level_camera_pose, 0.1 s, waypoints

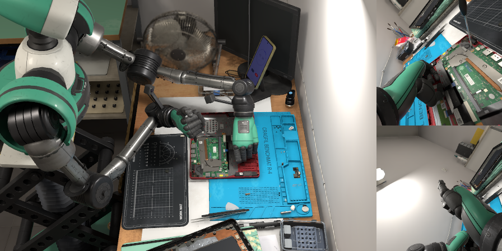R 5 1026 1160, 93 -36 -2, -8 -15 -99, 0, tips 54 100 77, 23 46 56, 6 44 53, -13 42 46, -29 41 43. L 86 1236 1175, 0 100 1, 3 -1 100, 1, tips 18 -35 106, 18 -59 107, 7 -44 74, -10 -40 65, -21 -39 59. Base. Camera 1246, -4 68 73, 100 6 0
R501756540593464498492485401000t500500500i500500500m500500500r500500500l500500500 L521809544500600501503499600001t500500500i500500500m500500500r500500500l500500500 B500500500

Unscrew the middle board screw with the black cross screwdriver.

R501757540593464499494485401000t501500500i500501499m500503499r500502500l500501499 L521811544499600502503498600003i499497504m500500501l500500499
